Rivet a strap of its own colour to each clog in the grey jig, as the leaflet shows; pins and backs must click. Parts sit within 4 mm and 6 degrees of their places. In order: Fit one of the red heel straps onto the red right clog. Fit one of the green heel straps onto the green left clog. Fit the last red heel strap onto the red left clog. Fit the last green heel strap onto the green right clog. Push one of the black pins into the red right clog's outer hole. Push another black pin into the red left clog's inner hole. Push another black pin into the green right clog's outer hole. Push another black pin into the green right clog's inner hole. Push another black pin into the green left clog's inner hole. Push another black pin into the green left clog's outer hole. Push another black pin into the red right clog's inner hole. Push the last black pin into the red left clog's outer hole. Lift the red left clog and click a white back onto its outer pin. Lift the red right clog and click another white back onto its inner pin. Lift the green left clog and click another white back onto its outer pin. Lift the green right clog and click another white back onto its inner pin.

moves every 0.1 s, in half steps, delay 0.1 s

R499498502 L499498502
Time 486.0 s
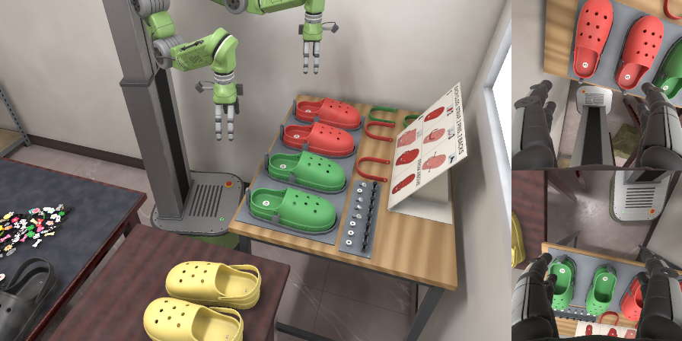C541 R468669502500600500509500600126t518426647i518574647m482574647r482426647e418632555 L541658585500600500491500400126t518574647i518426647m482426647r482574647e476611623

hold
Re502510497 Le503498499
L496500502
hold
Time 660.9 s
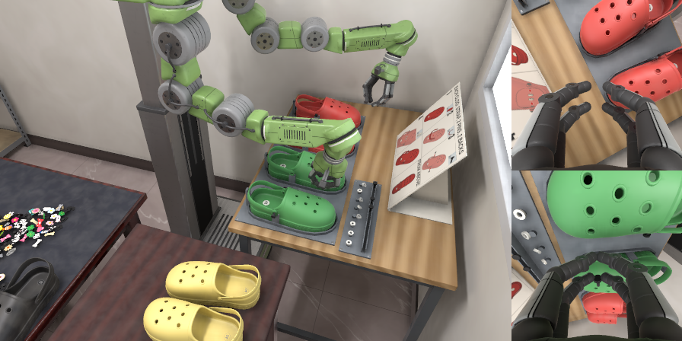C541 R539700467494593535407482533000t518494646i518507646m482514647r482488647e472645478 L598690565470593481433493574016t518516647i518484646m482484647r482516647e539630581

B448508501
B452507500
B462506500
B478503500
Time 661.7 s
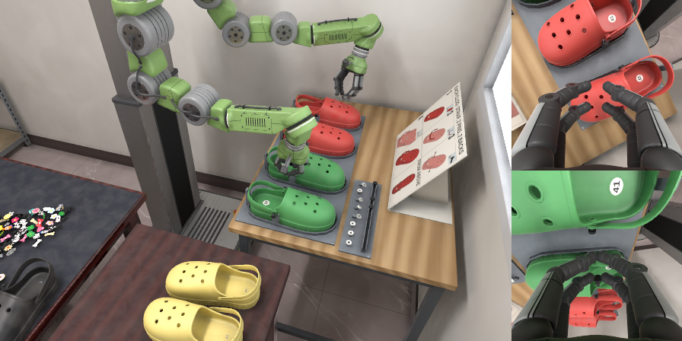C541 R517700480495594535407482533000t518494646i518507646m482514647r482488647e449645490 L576690577471594481433494574016t518516647i518484646m482484647r482516647e516630594

hold
hold
hold
hold
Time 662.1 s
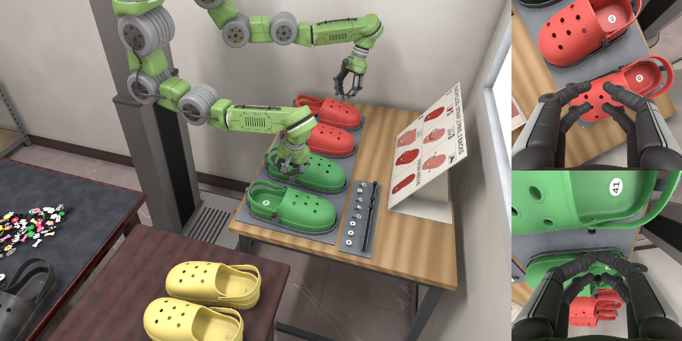C541 R516699480495594535407483533000t518494646i518507646m482514647r482488647e449645490 L574689578471594481432494574016t518516647i518484646m482484647r482516647e516630594

hold
hold
R498510499
R499518497
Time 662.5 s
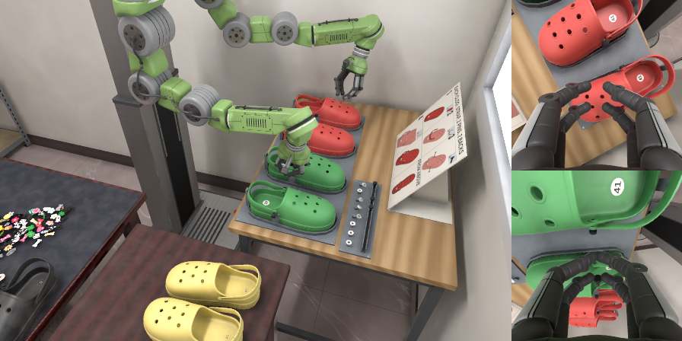C541 R517700480495594535407482533000t518494646i518507646m482514647r482488647e449645490 L575689578471594481433494574016t518516647i518484646m482484647r482516647e516630594

R501520498
R503516499
R501510498
hold
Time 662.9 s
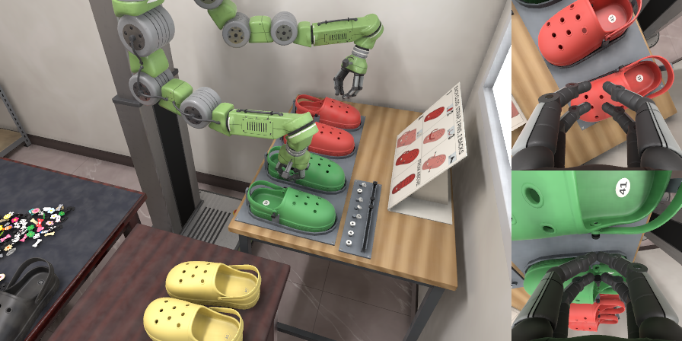C541 R517704479495594535407482533000t518494646i518507646m482514647r482488647e450647490 L575689578471594481433494574016t518516647i518484646m482484647r482516647e516630594

hold
hold
hold
hold
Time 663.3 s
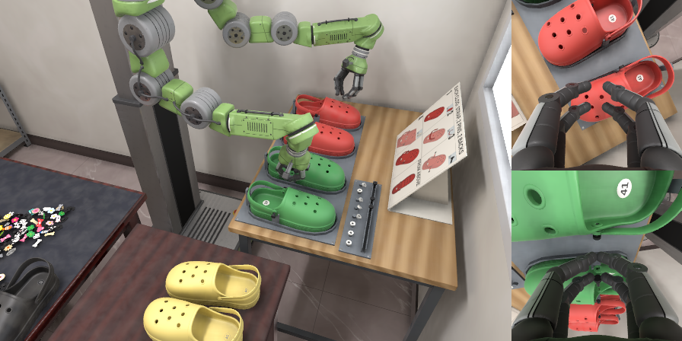C541 R517704479495594535407483533000t518494646i518507646m482514647r482488647e450647490 L575689578471594481433494574016t518516647i518484646m482484647r482516647e516630594

R496512502
R495526501
R492534502
R492536502498500499500
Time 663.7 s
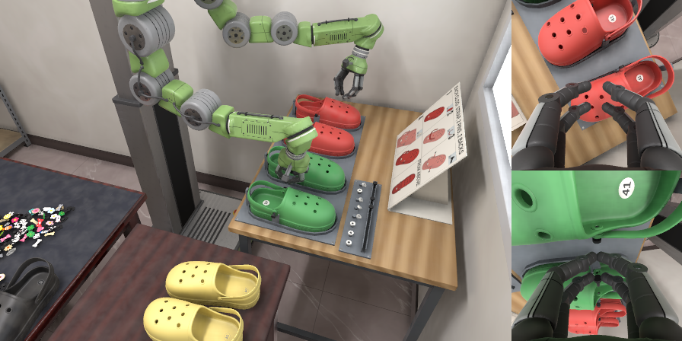C541 R517708479495594535407482533000t518494646i518507646m482514647r482488647e450649490 L575689578471594481433494574016t518516647i518484646m482484647r482516647e516630594

R494532503
R495522501
R496512500
R496508500
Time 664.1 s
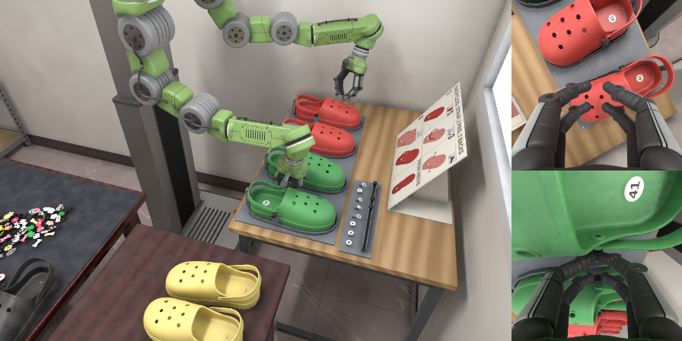C541 R516714480495594534407483533000t518494646i518507646m482514647r482488647e449652491 L575689578471594481433494574016t518516647i518484646m482484647r482516647e516630594

hold
hold
hold
R499498502
R501498503
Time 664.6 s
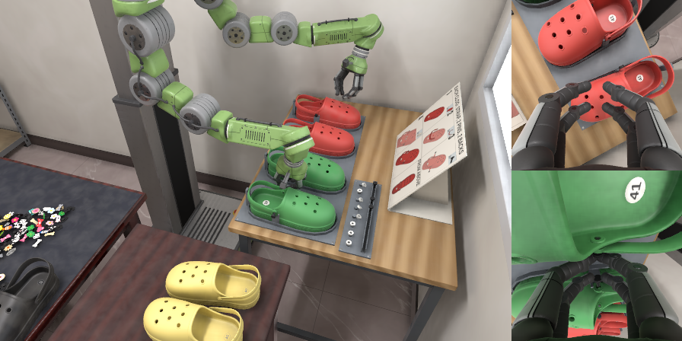C541 R516715480495594534407483533000t518494646i518507646m482514647r482488647e448653491 L575689578471594481433494574016t518516647i518484646m482484647r482516647e516630594

R501498505
R500498507
R499498506
R500498504
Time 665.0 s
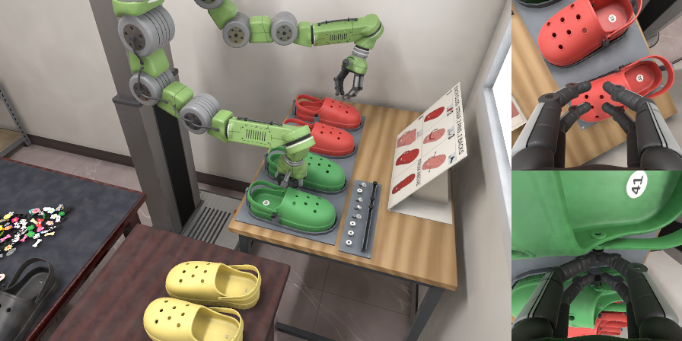C541 R516715481495594534407483533000t518494646i518507646m482514647r482488647e449653491 L575689578471594481433494574016t518516647i518484646m482484647r482516647e516630594

R498498503
hold
R496500502
R498500503
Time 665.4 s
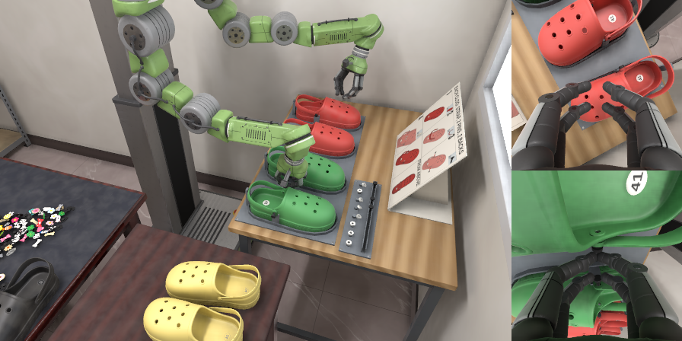C541 R516714482495594534407483533000t518494646i518507646m482514647r482488647e448653491 L575689578471594481433494574016t518516647i518484646m482484647r482516647e516630594

R499498506
R500498507
R501498510
R503500511
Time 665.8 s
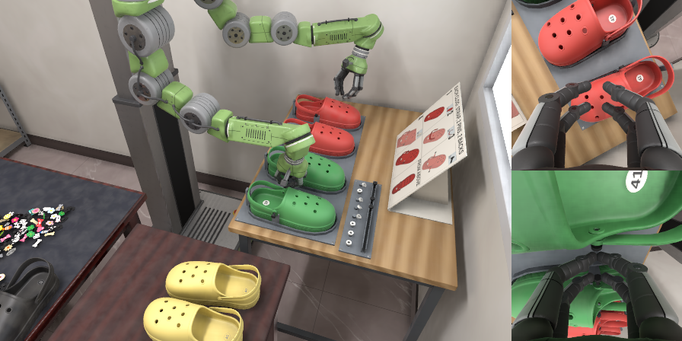C541 R516714482495594534407483533000t518494646i518507646m482514647r482488647e448653492 L575689578471594481433494574016t518516647i518484646m482484647r482516647e516630594

R501500510
hold
R499498502
R497498501
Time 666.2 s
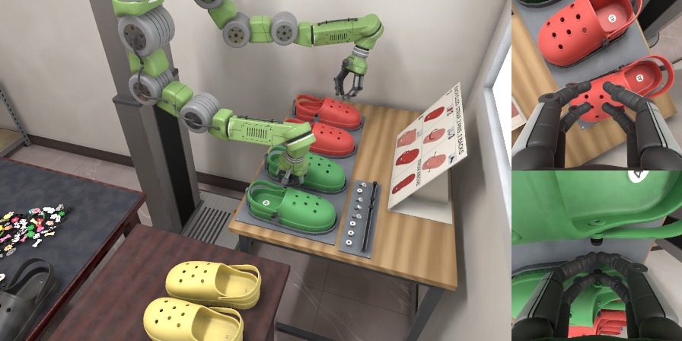C541 R517715484495594534407483533000t518494646i518507646m482511646r482491646e449653492 L575689578471594481433494574016t518516647i518484646m482484647r482516647e516630594

hold
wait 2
R497500498
R497500494
R496498491
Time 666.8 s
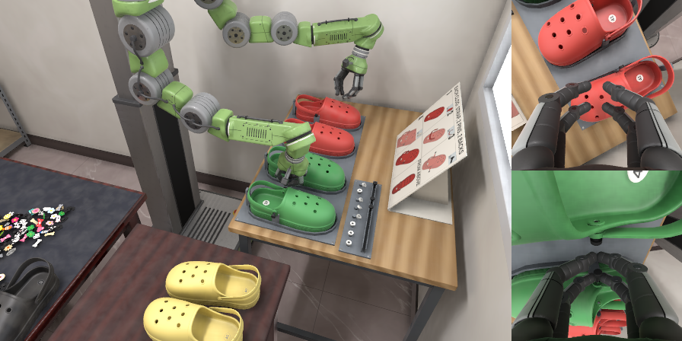C541 R517715484495594534407483533000t518494646i518507646m482511646r482491646e448653492 L575689578471594481433494574016t518516647i518484646m482484647r482516647e516630594

R494498490
R493498489
R493498489
R494496490
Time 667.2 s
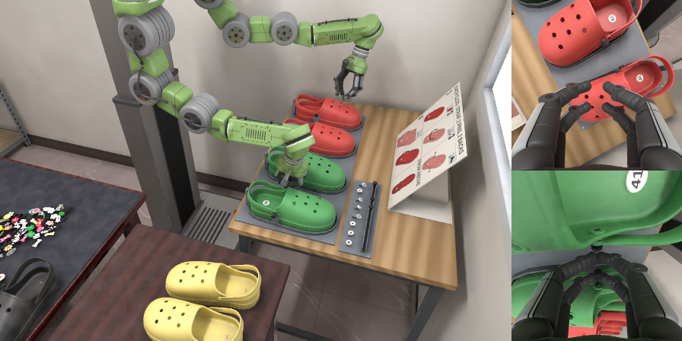C541 R516715482495594534407483533000t518494646i518507646m482511646r482491646e448653491 L575689578471594481433494574016t518516647i518484646m482484647r482516647e516630594

R496494491
R500486493
R500476496
R502466497
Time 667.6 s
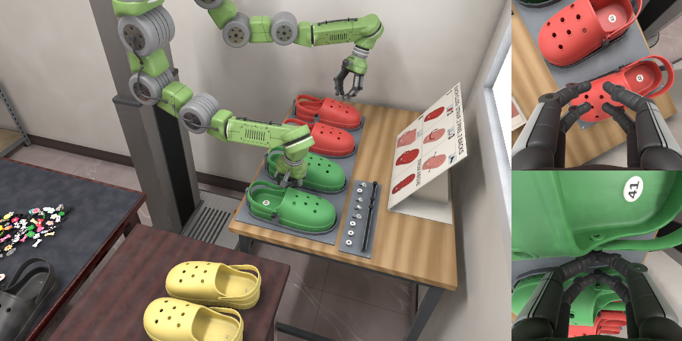C541 R516713480495594534407483533000t518494646i518507646m482511646r482491646e448652491 L575689578471594481433494574016t518516647i518484646m482484647r482516647e516630594

R503458499
R503452499
R503454499
R501464498
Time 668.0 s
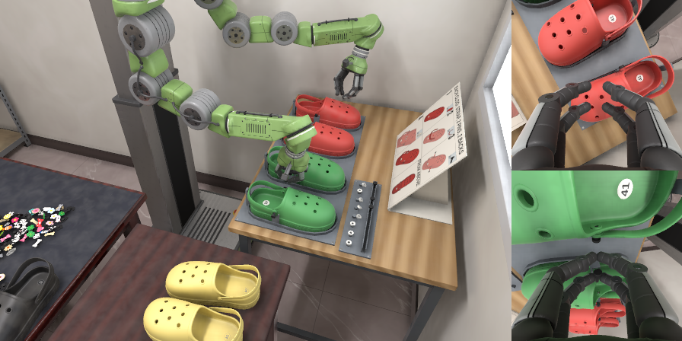C541 R517705479495594534407483533000t518494646i518507646m482511646r482491646e449648490 L575689578471594481433494574016t518516647i518484646m482484647r482516647e516630594

R500474500
R498486499
R498494499
hold
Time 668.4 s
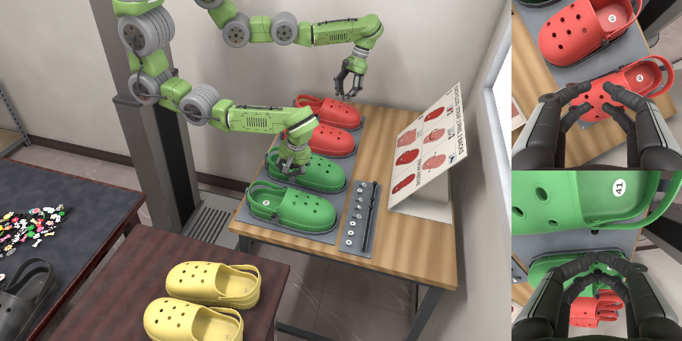C541 R517699479495594534407483533000t518494646i518507646m482511646r482491646e450645490 L575689578471594481433494574016t518516647i518484646m482484647r482516647e516630594

hold
hold
B505499500
B514498500
B525496501
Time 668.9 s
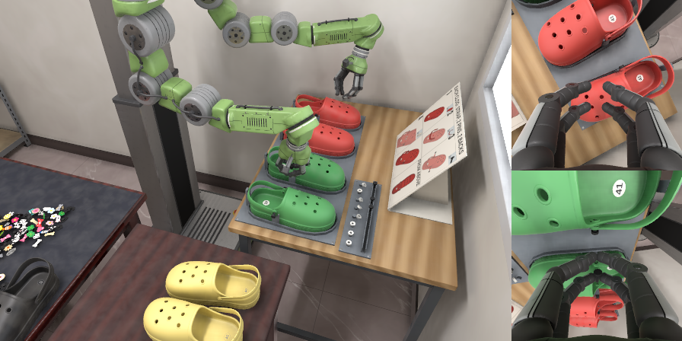C541 R517699479495594534407483533000t518494646i518507646m482511646r482491646e451645490 L575689578471594481433494574016t518516647i518484646m482484647r482516647e516630594

B535495501
B542494501
B546493500
B548492500
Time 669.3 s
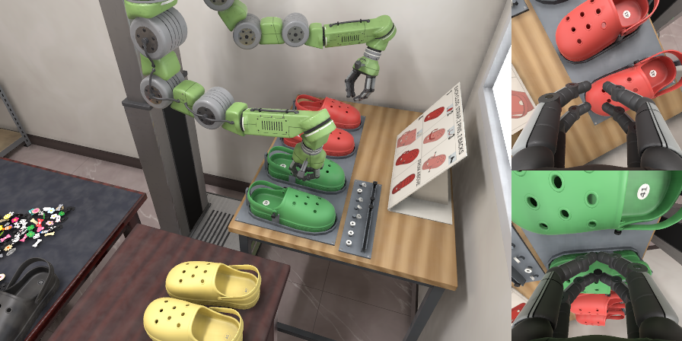C541 R530699473495594534407483533000t518494646i518507646m482511646r482491646e463645483 L587689571471594481432494573016t518516647i518484646m482484647r482516647e529630588

B548493501
B545493501
B540494501
B533495500
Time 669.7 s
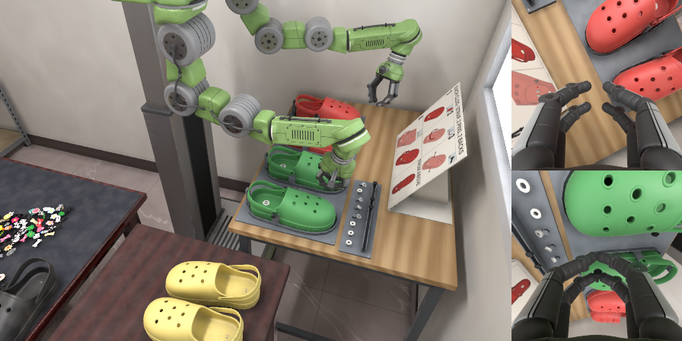C541 R548699463495594534407483533000t518494646i518507646m482511646r482491646e481645474 L606689561471594481432494573016t518516647i518484646m482484647r482516647e546630578

B525497500
B514498500
hold
hold
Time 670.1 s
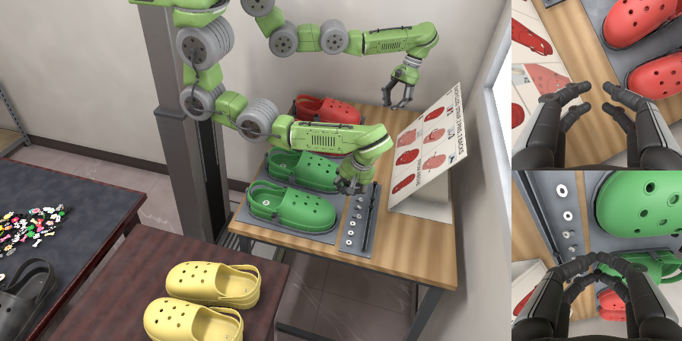C541 R559700457495594534407483533000t518494646i518507646m482511646r482491646e491645468 L616690556471594481432494573016t518516647i518484646m482484647r482516647e556630573

R494496503
hold
hold
hold
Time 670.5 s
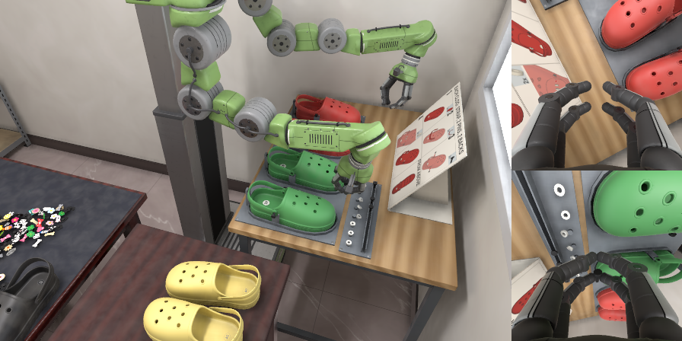C541 R557699458495594534407483533000t518494646i518507646m482511646r482491646e491645468 L615689557471594480432494573016t518516647i518484646m482484647r482516647e556630573

hold
hold
hold
hold
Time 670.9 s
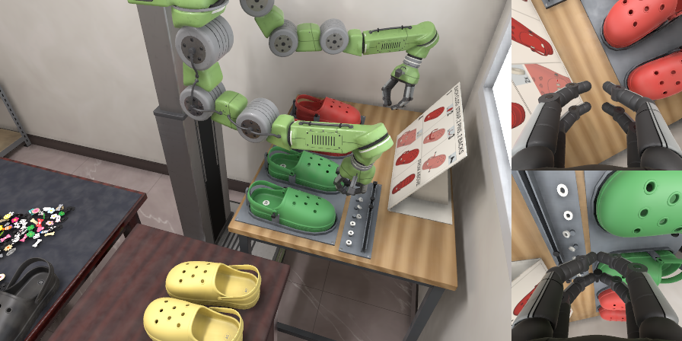C541 R559699458495594534407483533000t518494646i518507646m482511646r482491646e491645468 L616689556471594481432494573016t518516647i518484646m482484647r482516647e556630573

R499504490487498499500
R500508479470496499500
R502510473457494498500
R504508470451490497500
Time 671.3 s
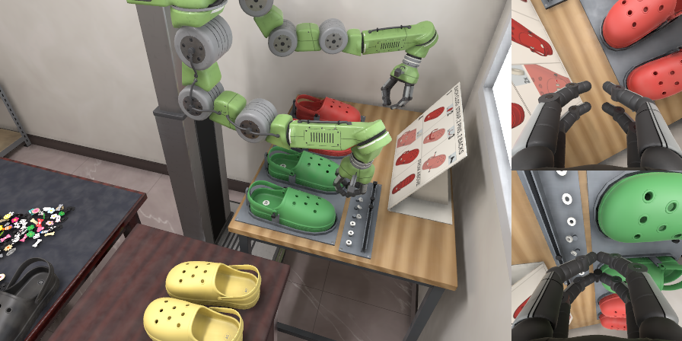C541 R558700455495597525407487533000t518494646i518507646m482511646r482491646e490646470 L616689557471594481432494573016t518516647i518484646m482484647r482516647e556630573

R506508466447486500500
R508506466443484502500
R512506468440484504500
R515506470440482504500
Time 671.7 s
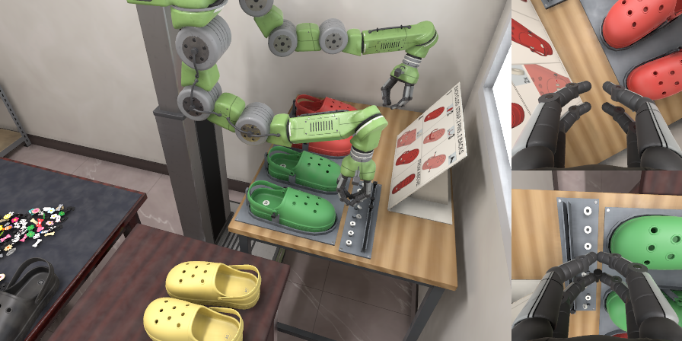C541 R560702447495599486404498527000t518494646i518507646m482511646r482491646e489653475 L615689557471594481432494573016t518516647i518484646m482484647r482516647e556630573

R517506471441482505500
R517508471441482505500
R516510472440482504500
R515510474440480504500
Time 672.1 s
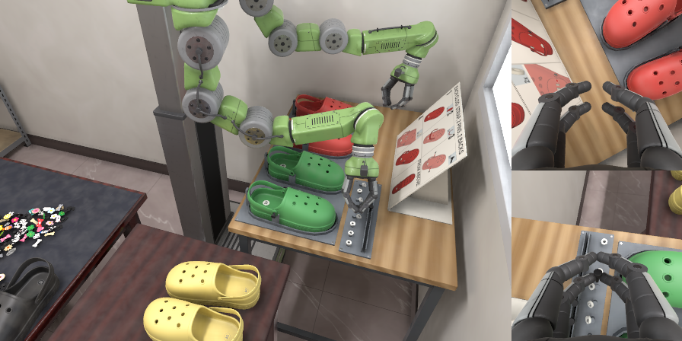C541 R564703439495584446401503514000t518494646i518507646m482511646r482491646e490659480 L616689557471594481432494573016t518516647i518484646m482484647r482516647e556630573

R514512476441480505500
R514516476442482504500
R513514477450484503500
R510512483458486501500
